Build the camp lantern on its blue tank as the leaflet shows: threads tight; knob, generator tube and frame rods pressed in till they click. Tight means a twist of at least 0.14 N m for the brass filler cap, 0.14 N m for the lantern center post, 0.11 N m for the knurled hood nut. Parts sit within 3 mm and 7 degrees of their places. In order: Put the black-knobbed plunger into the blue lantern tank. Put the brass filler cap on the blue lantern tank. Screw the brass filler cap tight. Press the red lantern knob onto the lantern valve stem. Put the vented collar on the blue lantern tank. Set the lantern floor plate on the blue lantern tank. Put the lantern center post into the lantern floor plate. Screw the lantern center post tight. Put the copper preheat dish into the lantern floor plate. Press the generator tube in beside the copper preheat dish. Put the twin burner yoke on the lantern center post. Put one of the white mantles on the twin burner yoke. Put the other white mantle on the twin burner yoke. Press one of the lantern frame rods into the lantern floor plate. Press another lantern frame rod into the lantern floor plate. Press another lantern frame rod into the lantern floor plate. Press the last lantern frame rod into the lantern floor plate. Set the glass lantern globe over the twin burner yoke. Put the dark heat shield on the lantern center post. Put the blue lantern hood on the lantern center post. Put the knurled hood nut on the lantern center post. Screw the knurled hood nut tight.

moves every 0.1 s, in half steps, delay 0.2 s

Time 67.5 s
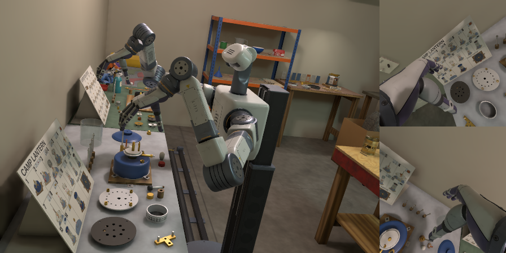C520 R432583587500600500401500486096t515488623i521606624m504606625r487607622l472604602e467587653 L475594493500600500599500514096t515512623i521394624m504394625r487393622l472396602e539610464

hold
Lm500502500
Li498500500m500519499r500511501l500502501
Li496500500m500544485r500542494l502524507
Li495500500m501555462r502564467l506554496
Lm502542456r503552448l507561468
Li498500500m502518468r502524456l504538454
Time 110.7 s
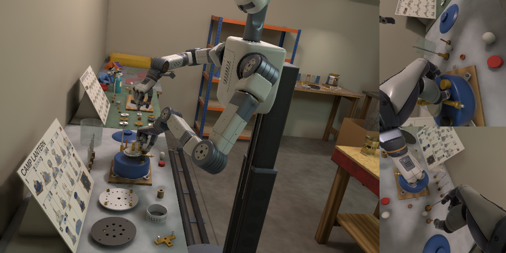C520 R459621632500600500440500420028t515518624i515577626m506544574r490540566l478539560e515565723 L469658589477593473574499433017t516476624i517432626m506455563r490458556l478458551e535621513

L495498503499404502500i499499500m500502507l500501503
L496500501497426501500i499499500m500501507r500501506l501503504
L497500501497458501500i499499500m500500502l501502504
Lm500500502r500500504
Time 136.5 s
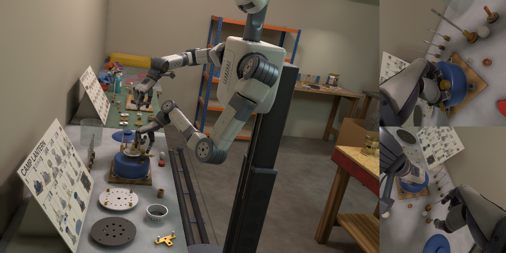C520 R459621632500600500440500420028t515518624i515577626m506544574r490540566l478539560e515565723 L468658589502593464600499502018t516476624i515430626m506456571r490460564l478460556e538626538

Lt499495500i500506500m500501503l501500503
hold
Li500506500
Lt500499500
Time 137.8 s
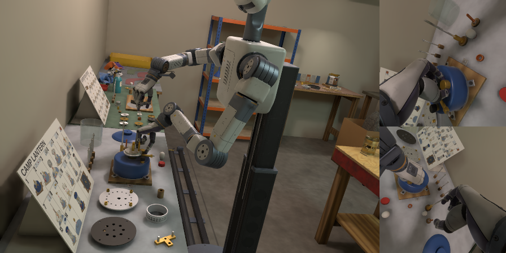C520 R459621632500600500440500420028t515518624i515577626m506544574r490540566l478539560e515565723 L469658589485593466591499458009t514471624i515437625m507457569r490460561l479460555e536624519

L504500495503598499500
L504500495503576499500t504465484m500500497l500499498
L503500497503544499500
Lt503466485m500499498r499499499l500499498
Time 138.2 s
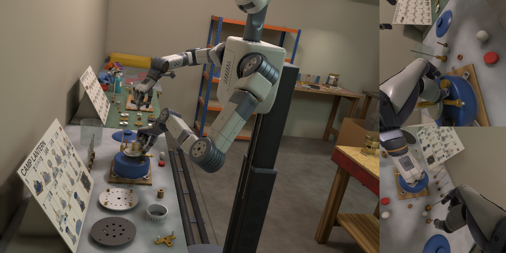C520 R459621632500600500440500420028t515518624i515577626m506544574r490540566l478539560e515565723 L469658589466593484539498408009t517470624i515437625m507457565r491459558l479460553e527611498

hold
hold
L500500500500496500500t502474490i505528489r500499499
L499500502500490500500t500491497i501510497r501500500
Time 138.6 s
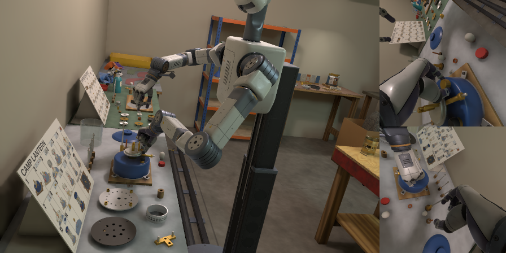C520 R459621632500600500440500420028t515518624i515577626m506544574r490540566l478539560e515565723 L469658588465593489527499404009t517470624i515436625m507456563r490458557l478459551e526609496

L501500503500468500500t500501500i500499500
L499500504500444500500t500503500i499497500r500501501l500500501
L496500507500418500500t501505500i500496500
L494500506500396500500t500505500i500495499m500501505r499501504l501502502
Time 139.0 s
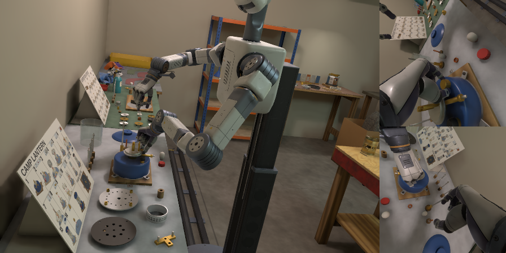C520 R459621632500600500440500420028t515518624i515577626m506544574r490540566l478539560e515565723 L469658589467593484541499409012t515472624i515434626m507456563r491458557l478458551e530614501

L494500504499386502500t500504500m500501504r500501504l501503503e535554630
L492498504497388501500t499501501i500499500m499499507r500501507l500502506
L493498502497404501500t499500500m499500506r500500505
L494498500497424501500t499499500m500500506
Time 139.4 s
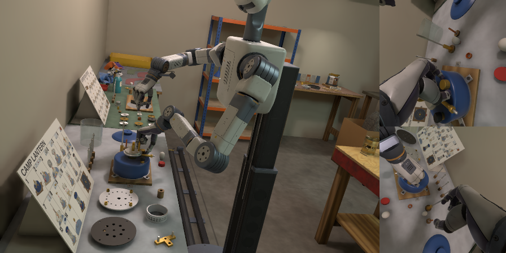C520 R459621632500600500440500420028t515518624i515577626m506544574r490540566l478539560e515565723 L469659589486593467591499459019t516477624i515429625m507457567r490460560l479461554e537625526

L496498499497456501500r500500502l501500502
Lm500500502l501500502
L501500498r500500501
hold
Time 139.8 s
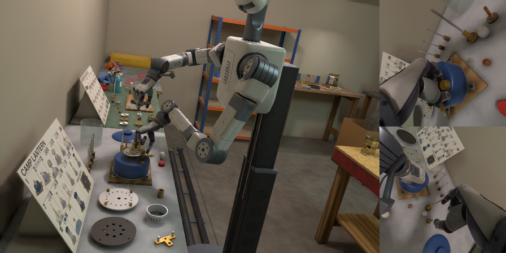C520 R459621632500600500440500420028t515518624i515577626m506544574r490540566l478539560e515565723 L468658589502593464600499503018t515477624i515430626m507457573r490460565l479461559e538626539

Lt500495500i500506500
hold
Li500506500
Lt500499500i501507500
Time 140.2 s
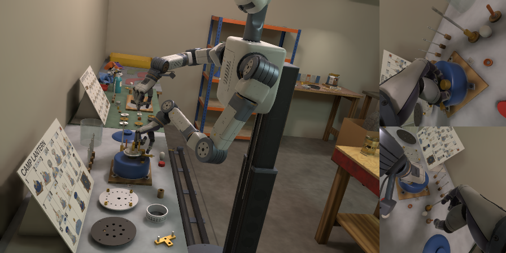C520 R459621632500600500440500420028t515518624i515577626m506544574r490540566l478539560e515565723 L468658589502593463600499503015t515474624i515432626m506457574r490460566l479461560e538626539

Lt500493499i501509498
Lt502479494i504521492m500500498r500500498l500500498
Lt504467486i506532484m500500497r500500497
Lt504465484i506534483m500500497l501500497
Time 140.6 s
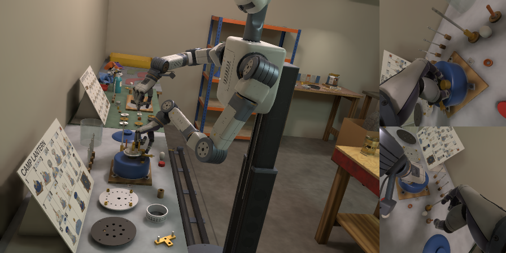C520 R459621632500600500440500420028t515518624i515577626m506544574r490540566l478539560e515565723 L468658589502593463600499503011t515473625i515436626m506457574r490460566l479461560e538626539

L502500501500504500500t504464484i506535483m500500497r500500497l501499497
L502500501500528500500m500500497r500500497
L504500501500556500500m500500497r500500497l500500498e496496431
L504500499500586500500m500500497r500500497l500500498
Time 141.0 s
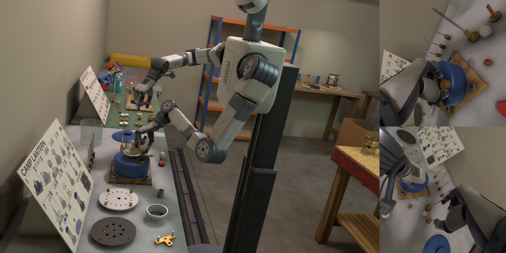C520 R459621632500600500440500420028t515518624i515577626m506544574r490540566l478539560e515565723 L468658589501593463600499500009t515471624i515437626m506457570r490460562l479461556e538626537

L507500498500604500500
L508500496503614499500m500500497r500499497l500499498e472454362
L506500496503614499500
L504500493503598499500m500500497l500499498
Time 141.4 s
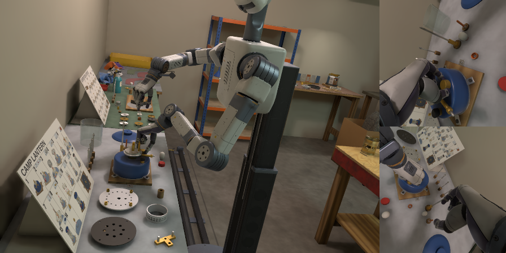C520 R459621632500600500440500420028t515518624i515577626m506544574r490540566l478539560e515565723 L469658589479593469580499441009t515471624i515437626m506456567r490460559l479460554e535621513

L504500495501576498500
L501500496501542498500i507535482m500499498r499499499l500499499
hold
hold
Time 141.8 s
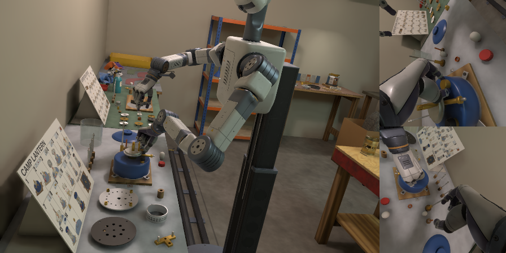C520 R459621632500600500440500420028t515518624i515577626m506544574r490540566l478539560e515565723 L469658589465593488530499405009t516471624i515437626m506456564r490459557l479459552e527609497

Lr500498499
Lt502473490i505528488r500499499
L500500500500498500500t500491497i501510497r500500499
L502500501500492500500t500501500i500499500r500501500
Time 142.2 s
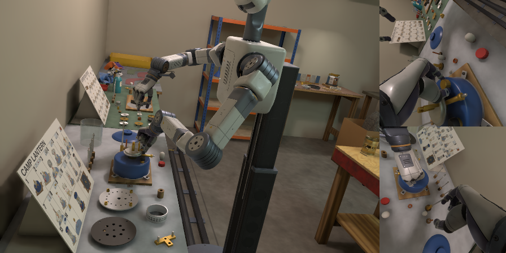C520 R459621632500600500440500420028t515518624i515577626m506544574r490540566l478539560e515565723 L469658589465593489527499404010t516471624i515437626m506455563r490457556l478458551e526609497

L501500503500470500500t500503500i499497500
L499500504500448500500t500505500i500496500
L496500505500422500500t500506500i500495499m500501505r500501502l501502502
L494500506499402502500t499504500m500501504r500501506l500502505e541562604
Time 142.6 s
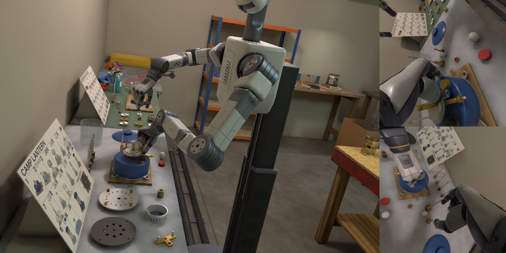C520 R459621632500600500440500420028t515518624i515577626m506544574r490540566l478539560e515565723 L469658589468593483546499411015t516474624i515433626m506455563r490458556l478458551e530614501

L494500506497392501500t499501501i500498500m500500506r500501505l500501504e532554625
L492498504497392501500t499499500m500500506l500501503e522538630
L493498502497408501500i500501500m500500506r500499504l500500502
L496498501499430502500t500499500m500501504
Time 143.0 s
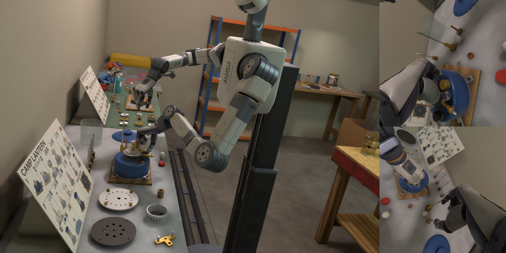C520 R459621632500600500440500420028t515518624i515577626m506544574r490540566l478539560e515565723 L469659589488593466593499463020t515477625i515429626m507456569r490460561l478460556e537625524

L498500499499460502500m500500502l501500502
Lm500500501r500500502l501501502
L500500500498496499500r500501501l501500502
Lr500501501
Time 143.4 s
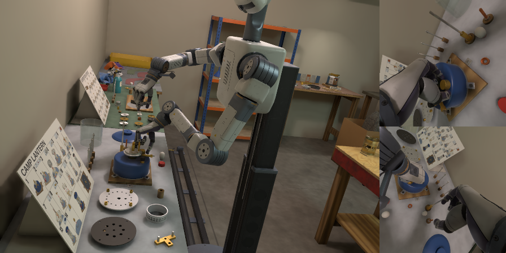C520 R459621632500600500440500420028t515518624i515577626m506544574r490540566l478539560e515565723 L468658589499593464600499495018t515476624i515430625m507457573r490459565l479461558e539626536

hold
hold
hold
L499500502
